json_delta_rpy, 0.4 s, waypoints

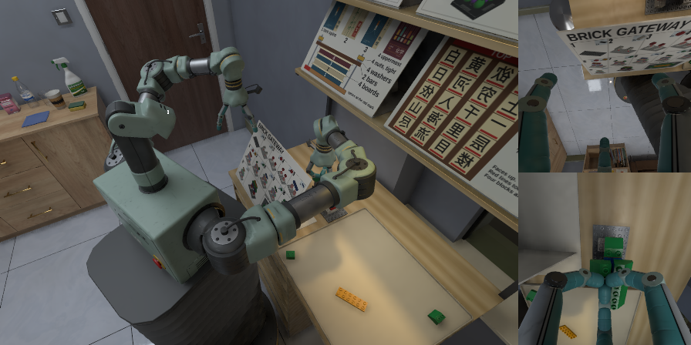R 583 -141 139, 0 0 -100, 63 -77 0, 4, tips 0 -10 133, 9 5 134, -8 5 132. L 483 182 336, 0 0 -100, 0 -100 0, 142, tips 0 82 147, 71 -41 147, -71 -41 147. Base. Camera -127 -508 944, 51 51 -70, 65 -76 -8

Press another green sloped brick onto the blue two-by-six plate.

{"right": {"position": {"x": 0.0, "y": -2.4, "z": -0.4}, "grip": 0.00, "thumb": {"thumb_x": 0.0, "thumb_y": 4.4, "thumb_z": -3.3}, "index": {"index_x": -5.2, "index_y": -3.9, "index_z": -4.1}, "middle": {"middle_x": 4.7, "middle_y": -2.2, "middle_z": -3.7}}, "left": {"position": {"x": 0.0, "y": -0.3, "z": 0.0}, "rotation": {"roll": 0.0, "pitch": 0.1, "yaw": 0.0}}, "base": {"forward": 0.0, "left": -0.1, "turn_left": 0.0}}
